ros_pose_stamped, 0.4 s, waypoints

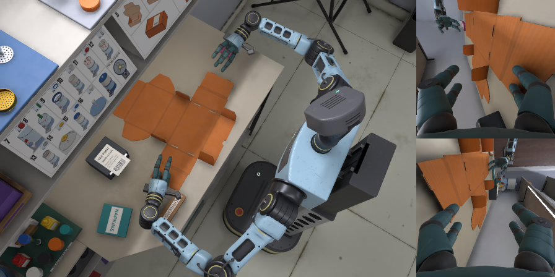R 519 -241 113, 18 95 -26, 5 26 97, 89, tips 19 -53 131, 19 53 131, -19 53 131, -19 -54 131. L 494 241 62, 27 -88 -38, -11 37 -92, 89, tips 19 53 132, 19 -53 131, -19 -53 131, -19 53 132. Base. Camera 225 529 1491, 12 -31 -94, -88 -48 5
right_pose: {position: {x: 0.5187, y: -0.2412, z: 0.1131}, orientation: {x: 0.074, y: 0.790, z: 0.605, w: 0.058}}
right_gripper: {position: 0.0891}
right_thumb: {thumb_x: 0.0191, thumb_y: -0.0526, thumb_z: 0.1312}
right_index: {index_x: 0.0186, index_y: 0.0527, index_z: 0.1313}
right_middle: {middle_x: -0.0186, middle_y: 0.0527, middle_z: 0.1313}
right_ring: {ring_x: -0.0186, ring_y: -0.0536, ring_z: 0.1313}
left_pose: {position: {x: 0.4940, y: 0.2412, z: 0.0621}, orientation: {x: -0.123, y: 0.822, z: -0.549, w: 0.083}}
left_gripper: {position: 0.0892}
left_thumb: {thumb_x: 0.0186, thumb_y: 0.0528, thumb_z: 0.1315}
left_index: {index_x: 0.0186, index_y: -0.0526, index_z: 0.1310}
left_middle: {middle_x: -0.0186, middle_y: -0.0526, middle_z: 0.1310}
left_ring: {ring_x: -0.0186, ring_y: 0.0528, ring_z: 0.1316}
base: {forward: 0.0000, left: 0.0000, turn_left: 0.000}

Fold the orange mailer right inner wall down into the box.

right_pose: {position: {x: 0.5163, y: -0.1981, z: 0.1205}, orientation: {x: 0.058, y: 0.825, z: 0.560, w: 0.044}}
right_gripper: {position: 0.0625}
right_thumb: {thumb_x: 0.0190, thumb_y: -0.0376, thumb_z: 0.1312}
right_index: {index_x: 0.0186, index_y: 0.0392, index_z: 0.1313}
right_middle: {middle_x: -0.0186, middle_y: 0.0393, middle_z: 0.1313}
right_ring: {ring_x: -0.0186, ring_y: -0.0400, ring_z: 0.1313}
left_pose: {position: {x: 0.4855, y: 0.2345, z: 0.0736}, orientation: {x: -0.134, y: 0.817, z: -0.558, w: 0.063}}
left_gripper: {position: 0.0639}
left_thumb: {thumb_x: 0.0185, thumb_y: 0.0402, thumb_z: 0.1313}
left_index: {index_x: 0.0186, index_y: -0.0377, index_z: 0.1311}
left_middle: {middle_x: -0.0186, middle_y: -0.0377, middle_z: 0.1311}
left_ring: {ring_x: -0.0186, ring_y: 0.0406, ring_z: 0.1314}
base: {forward: 0.0000, left: -0.0002, turn_left: 0.000}
